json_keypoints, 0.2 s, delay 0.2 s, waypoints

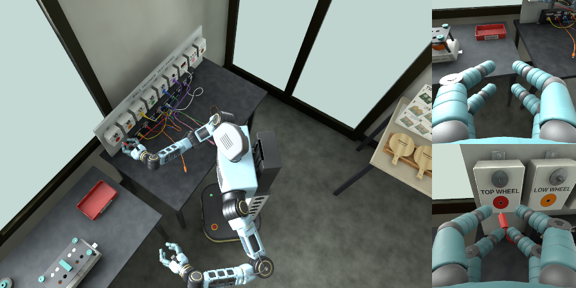R 609 -237 211, 69 -67 -26, -69 -72 0, 28, tips 19 -23 131, 19 21 131, -19 11 133, -19 -6 131. L 403 358 254, 58 -70 -42, -77 -64 0, 21, tips 19 19 131, 19 -19 131, -19 -19 131, -19 19 131. Base. Camera 232 569 1731, -7 -45 -89, -99 10 3
{"right": {"points": [525.8, -156.3, 242.1, 625.8, -219.6, 210.8, 592.6, -254.0, 210.9], "thumb": [18.6, -22.6, 130.7], "index": [18.6, 21.4, 130.8], "middle": [-18.6, 11.2, 132.6], "ring": [-18.6, -5.9, 130.7]}, "left": {"points": [333.2, 441.0, 304.5, 387.2, 344.2, 254.0, 419.0, 370.8, 254.1], "thumb": [18.6, 18.7, 131.3], "index": [18.6, -18.9, 131.1], "middle": [-18.6, -19.1, 131.0], "ring": [-18.6, 18.8, 131.0]}, "base": [0.0, 0.0, 0.000]}

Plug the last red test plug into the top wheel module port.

{"right": {"points": [547.3, -157.9, 251.2, 639.1, -228.1, 210.6, 601.9, -260.0, 211.1], "thumb": [18.6, -22.8, 130.7], "index": [18.6, 22.7, 130.8], "middle": [-18.6, -7.5, 124.1], "ring": [-18.6, 10.9, 121.8]}, "left": {"points": [334.0, 441.3, 304.6, 387.0, 344.1, 253.9, 419.4, 370.5, 254.2], "thumb": [18.6, 18.9, 131.3], "index": [18.6, -19.2, 131.2], "middle": [-18.6, -19.4, 131.1], "ring": [-18.6, 19.2, 131.1]}}
